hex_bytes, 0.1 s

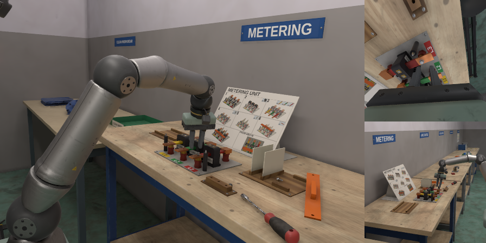R 62 295 998, -5 97 25, -97 2 -25, 22. Base. Camera 385, 1 21 98, 100 -4 0

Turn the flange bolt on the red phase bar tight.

8127F87F978286157BCD5800800800
